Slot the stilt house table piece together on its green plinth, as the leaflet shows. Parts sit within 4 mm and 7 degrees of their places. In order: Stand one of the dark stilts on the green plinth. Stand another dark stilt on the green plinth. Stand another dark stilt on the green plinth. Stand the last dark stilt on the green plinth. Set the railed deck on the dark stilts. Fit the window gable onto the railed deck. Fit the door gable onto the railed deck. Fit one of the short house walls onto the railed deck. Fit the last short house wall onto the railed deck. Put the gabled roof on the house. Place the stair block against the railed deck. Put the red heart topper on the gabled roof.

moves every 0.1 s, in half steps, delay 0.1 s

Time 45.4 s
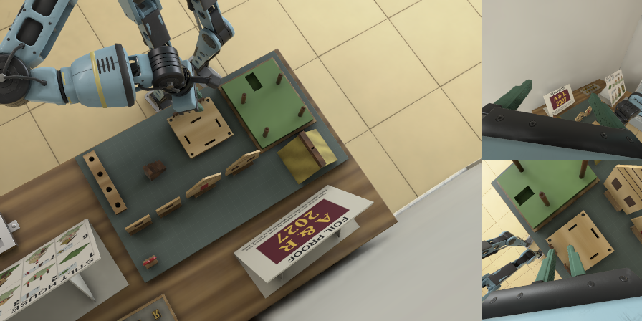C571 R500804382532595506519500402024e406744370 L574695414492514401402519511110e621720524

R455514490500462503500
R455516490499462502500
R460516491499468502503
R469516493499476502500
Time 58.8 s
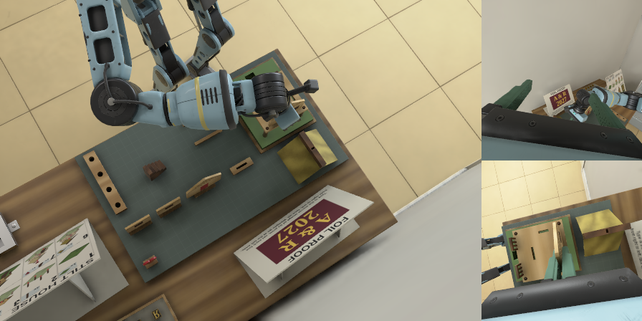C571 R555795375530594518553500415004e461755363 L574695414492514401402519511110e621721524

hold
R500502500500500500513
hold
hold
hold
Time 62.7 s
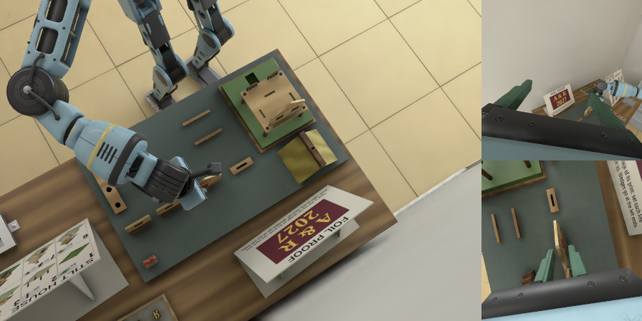C571 R504808332529594519552501415026e423751364 L574695414492514401402519511110e621720524

R507522505
R502506501
hold
R500500500500500500474
R500500500
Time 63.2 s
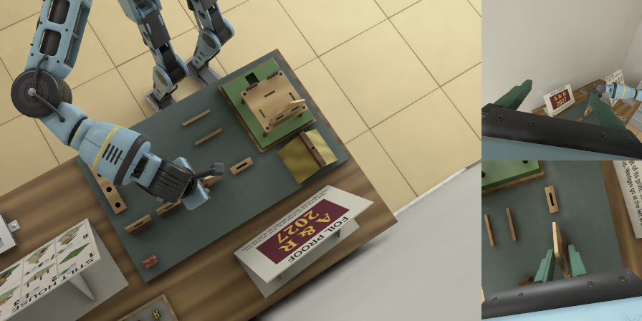C571 R505811333530594519552501415026e424752364 L574695414492514401402519511110e621720524

hold
hold
hold
hold
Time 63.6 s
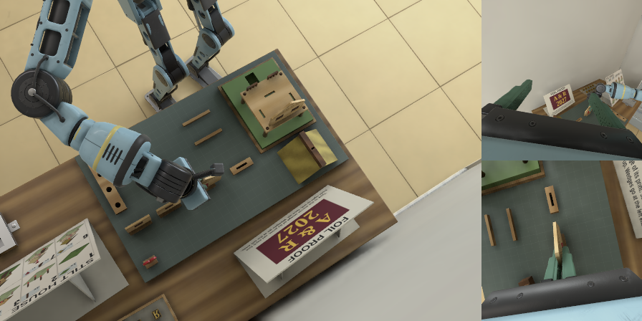C571 R505811333529594519552501415004e424752364 L574695414492514401402519511110e621720524

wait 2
R500484500
R502466504e493482495
R517454524
R534452549
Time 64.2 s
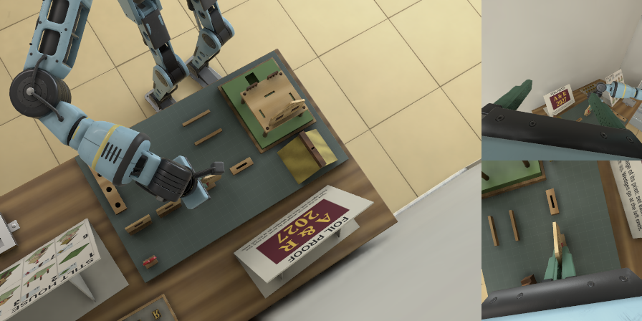C571 R505807333530594519552500415004e423750364 L575695414492514401402519511110e621720524

R550454567
R555460578
R557464582501498498500
R559468583
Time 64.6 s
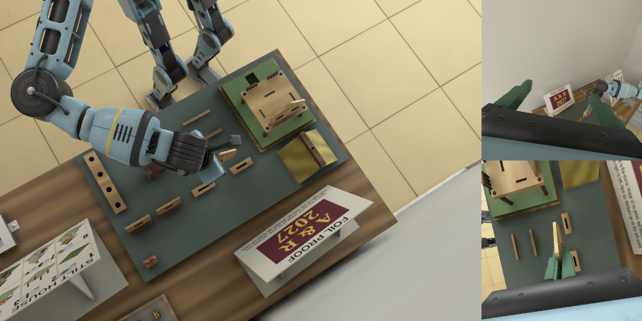C571 R516796349529594518552500415004e427749362 L575695414492514401402519511110e621721523

R560472584e546502491
R560476584
R560482584
R559486586502498501500
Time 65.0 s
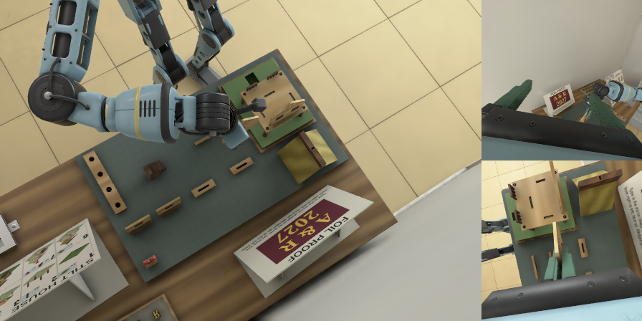C571 R529791367530594518553500415004e438751361 L574695414492514401402519511110e621721523

R559490586
R557494582
R547502565
R534508546
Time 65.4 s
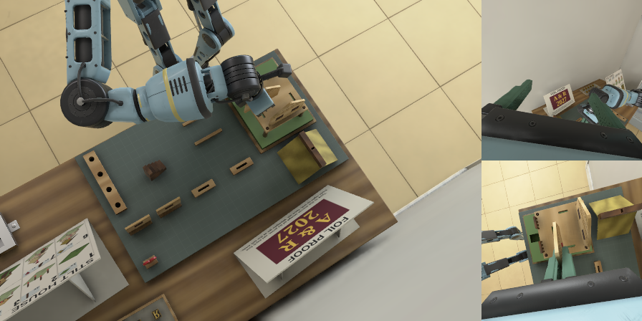C571 R541789383529594519553500415004e449754361 L575695414492514401402519511110e621721523

R518510527500500500500
R506510512
R502508504
hold
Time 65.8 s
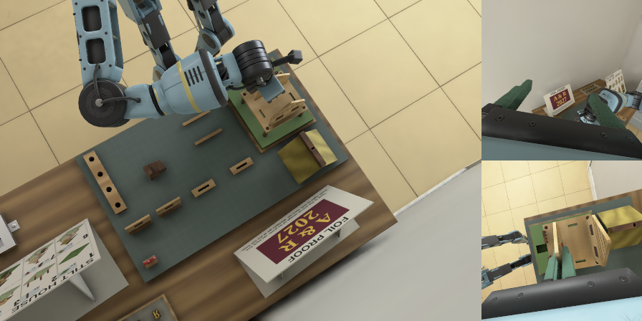C571 R545791390529594519553500415004e456756362 L575695414492514401402519511110e621721523

hold
hold
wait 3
R500504497
R500508497
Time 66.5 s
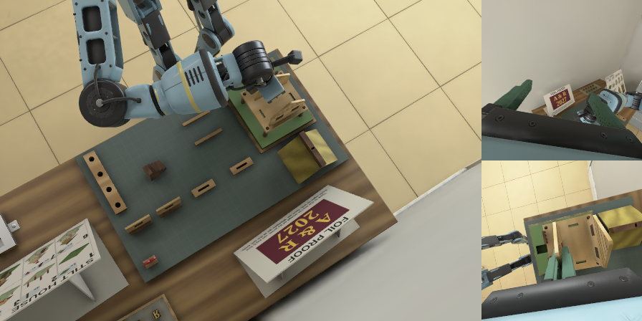C571 R546792390529594519553500415004e455756362 L575695414492514401402519511110e621721524

R500508500498500499500
R500506500
R500506500
R500508500
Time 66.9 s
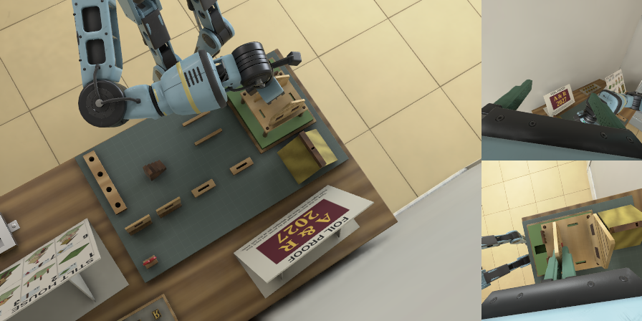C571 R545793390530594518553499415004e455757362 L574695414492514401402519511110e621721524

R500510500
R500510500
R500506500
hold
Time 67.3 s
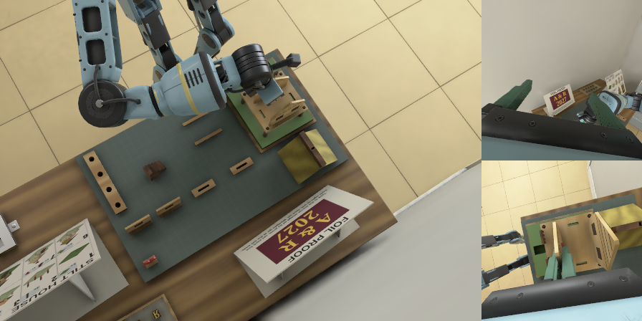C571 R546795390530594518553499415004e455757363 L575695414492514401402519511110e621721524

hold
R500502500500500500513
hold
hold
hold
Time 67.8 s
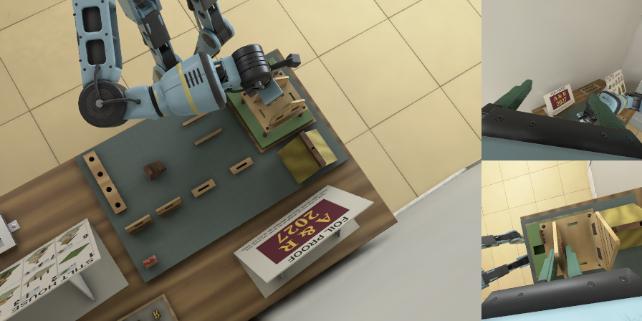C571 R545795390530594518553499415017e455758363 L574695414492514401402519511110e621721524

R500484500e503486495
R500456500
R500434500
R498426499500502500500
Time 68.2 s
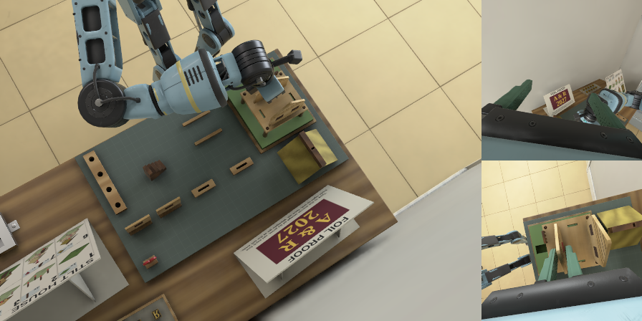C571 R545789390530594518553499415017e455755362 L574695414492514401402519511110e621721523

R494442491500510503500
R488470479502524501500
R482494470500534500500
R479504468500538500500
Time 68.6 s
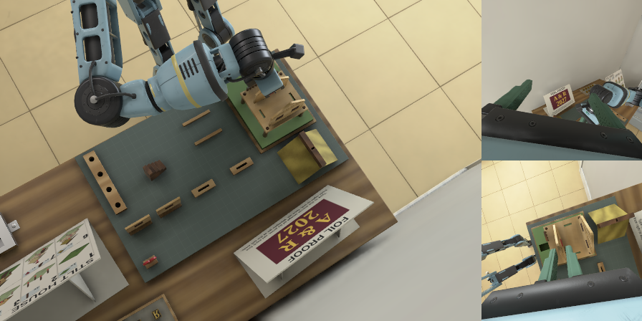C571 R544779387531594514542500409017e455750360 L575695414492514401402519511110e621721524

R480508469500538500500
R480510469500538500500
R479510468500538500500
R479508468500538500500
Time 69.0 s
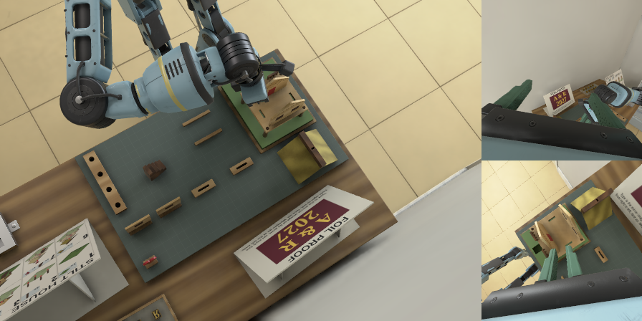C571 R539781380534594505514500401017e448750360 L575695414492514401402519511110e621721524

R479508468500538500500
R479510468500538500500
R478510469500538500500
R478508469500538500500e477494501
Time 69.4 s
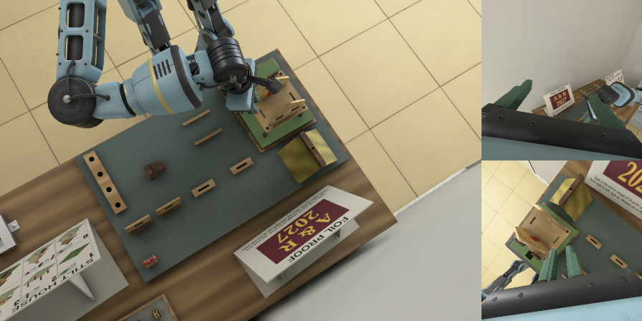C571 R534783373534594495485500401017e442750360 L574695414492514401402519511110e621721524

R479508468500538500500
R477508467500538500500
R476510468502536501500
R476510468499536502500
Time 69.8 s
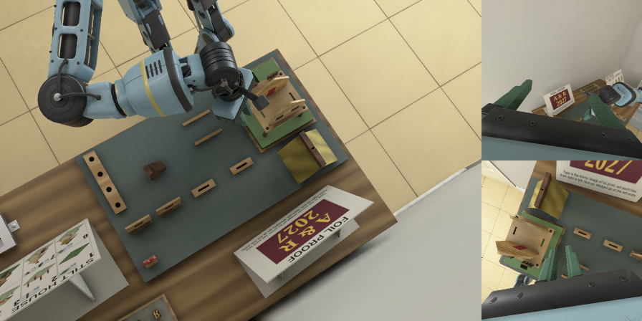C571 R529785365531594484454500411017e437750361 L575695414492514401402519511110e621721524

R478510469499538502500
R478508469500538500500
R476508468500538500500
R476510468500538500500
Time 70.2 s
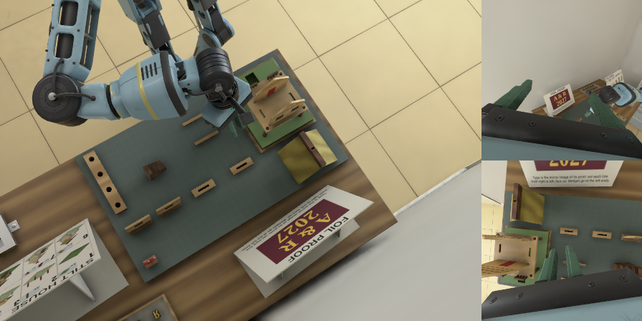C571 R523787358525594476431500428017e434750361 L575695414492514401402519511110e621720524

R476510468500538500500
R476508468500538500500
R476508471500538500500
R475510470499538502500
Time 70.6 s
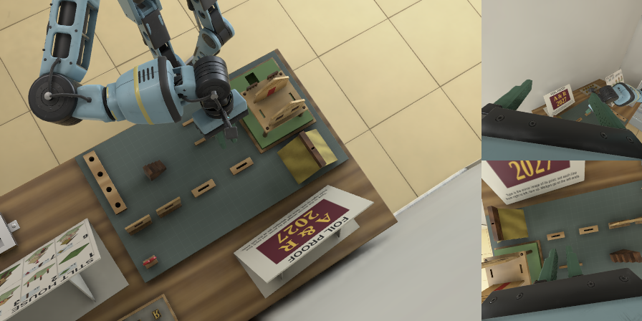C571 R518789351517594470413500451017e433751362 L574695414492514401402519511110e621720524

R476510468499538502500e496496499
R475508470500538500500
R475508470500538500500
R475510470500538500500
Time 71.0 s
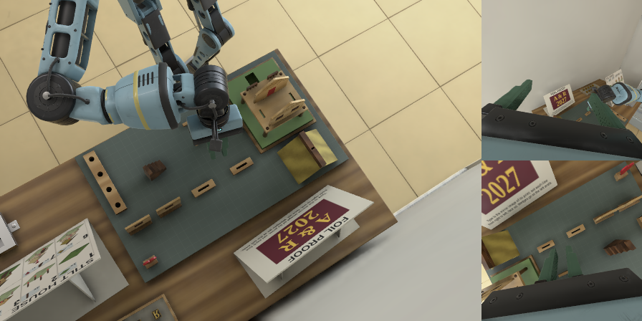C571 R513790345509594466403500474017e432751362 L575695414492514401402519511110e621720524

R476508471500538500500
R475508473500536500500
R475508473499536502500
R475508470499538502500
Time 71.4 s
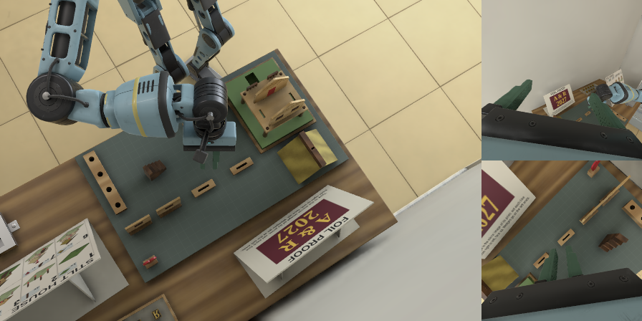C571 R507792338498594465400500506017e432752362 L574695414492514401402519511110e621720524

R476510471500538500500
R475510473500538500500
R475508473500538500500
R475508473498538499500
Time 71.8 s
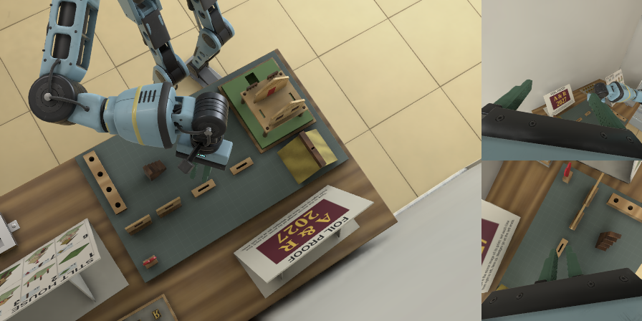C571 R502794333489594467405500531017e432753362 L574695414492514401402519511110e621720524

R475510473499538502500
R475510473499538502500e507498497
R477510474500538500500
R475510473500538500500
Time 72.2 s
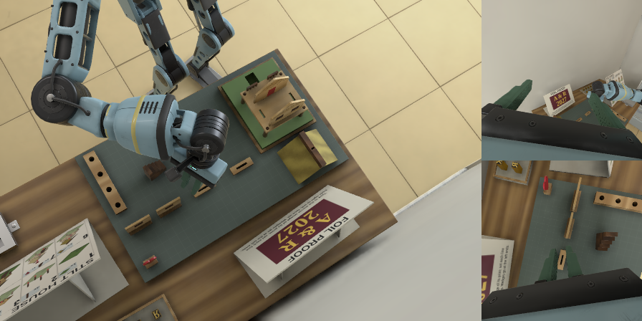C571 R497796327479593471418500558017e433753362 L575695414492514401402519511110e621721524

R477514474500536500500
R477518474500536500500
R477520477500534500507
R483520483497526500500
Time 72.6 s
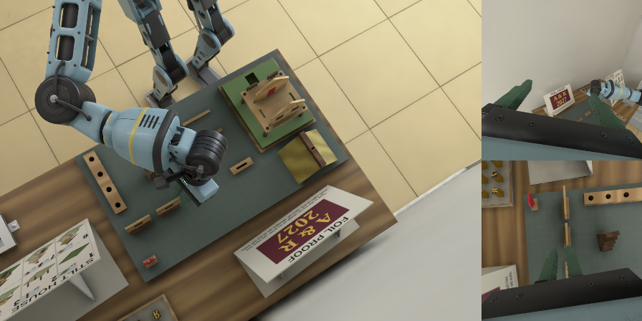C571 R492800321472594478437500578017e435754362 L574695414492514401402519511110e621721524

R489518488497518500500
R493512493500510500500
R497504498500504500500
R498502499
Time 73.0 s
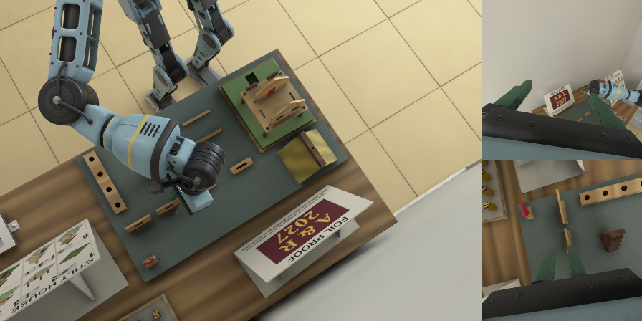C571 R490803319470593481447500585024e436756363 L574695414492514401402519511110e621721524

R500500500500500500500
R500500500
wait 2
R487518508
R474538513499502502500
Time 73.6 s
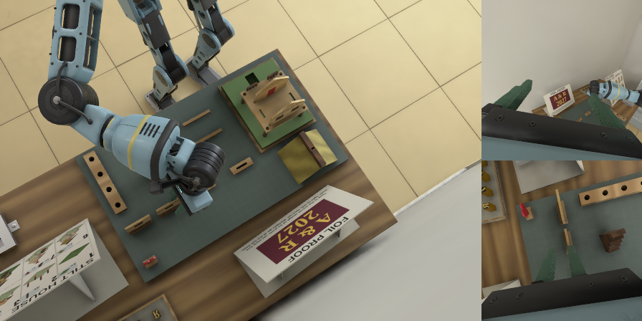C571 R490803319470593481447500585024e436756363 L574695414492514401402519511110e621721524

R473548508
R482544497500500500500
R489526495
R497508498
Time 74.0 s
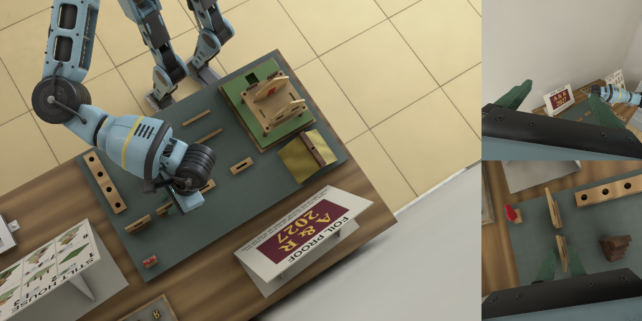C571 R485812320469593481448500586024e432759364 L574695414492514401402519511110e621721524

R500500500
R500500500500500500476
R500500500
hold
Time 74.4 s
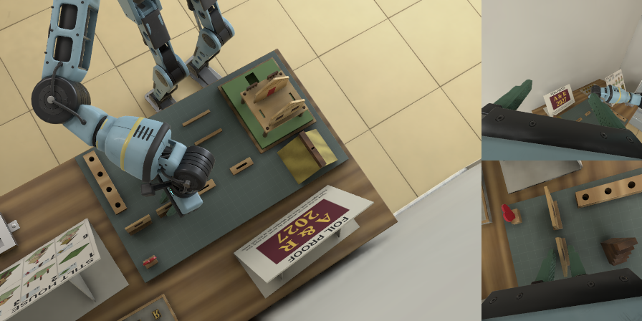C571 R484813320469593481448500585019e431759365 L574695414492514401402519511110e621721524

hold
hold
hold
R500482500
R503466502500498500500e497482493
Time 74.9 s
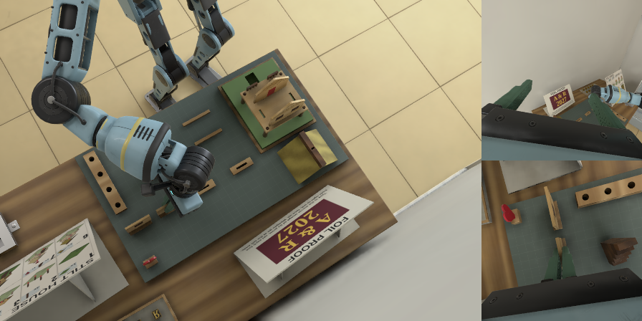C571 R484813320469593481448500585004e432759365 L574695414492514401402519511110e621721524

R522460518500488500500
R541462536500476500500
R557462548500468500500
R562464554502466501500
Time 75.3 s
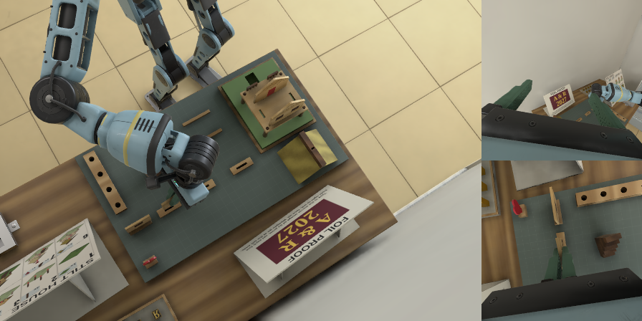C571 R489805324471593478440501580004e432756363 L574695414492514401402519511110e621721524

R564466555502464501500e530488492
R564468555501464498500e531474488
R564466555501464498500e532464486
R566468556503464500500e538460485
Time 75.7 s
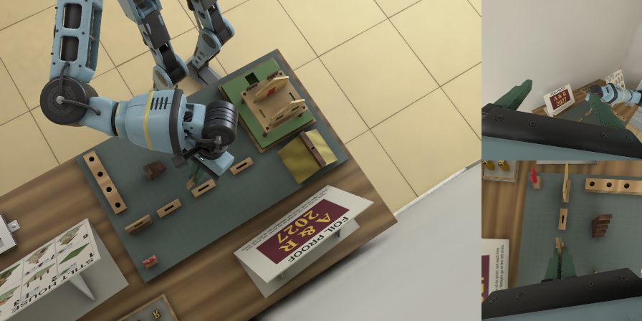C571 R504797337479593470419500559004e440752361 L574695414492514401402519511110e621720524

R566464556503464500500e542458486
R563466557500464500500e544462490
R564466555500464500500e547460492
R566466556501464498500e552466495
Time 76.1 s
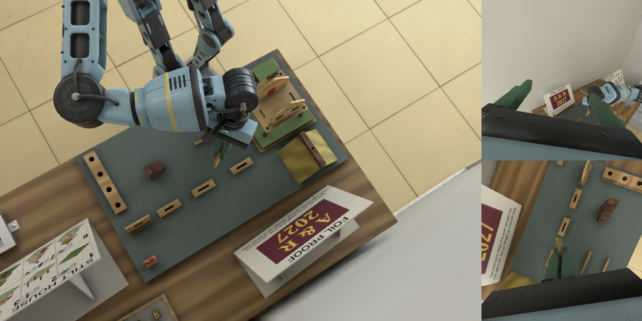C571 R517790348487593466407500537004e447745359 L575695414492514401402519511110e621721524

R566466556503464500500e553468498
R566466556500464500500e555464502
R564464555500464500500e555470505
R563466557500464500500e556482508
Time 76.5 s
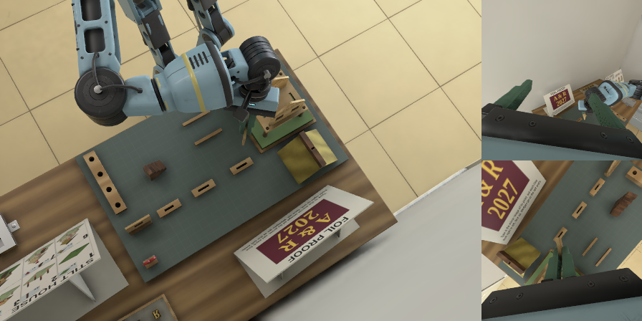C571 R533781362497593464400500507004e462736359 L574695414492514401402519511110e621720524

R564468558501464498500e558486512
R567464557501464498500e558482514
R566468556500464500500e559482517
R564480558500464500500e559488520
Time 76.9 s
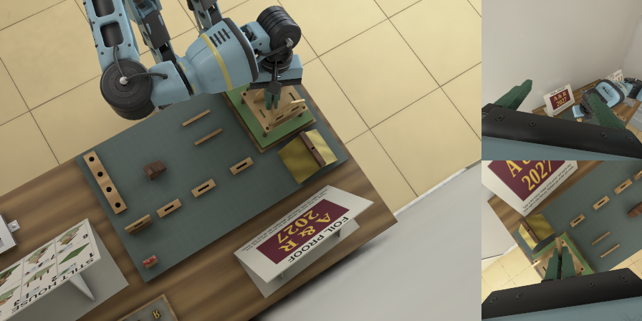C571 R547774374507593465402500480004e475732362 L574695414492514401402519511110e621720524

R564506558501464498500e554502521
R561536555501466498500e548518522
R549564545500472500500e535532520
R536578533500478500500e525540517
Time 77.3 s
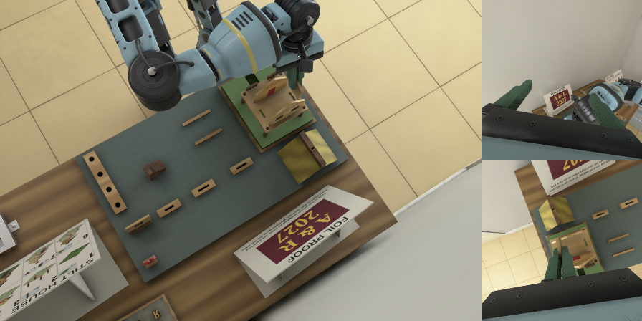C571 R559776385515594468409500458004e483733365 L575695414492514401402519511110e621721523

R521574519501488498500e510538510
R509558509501494498500e501530506
R502534501
R499520502
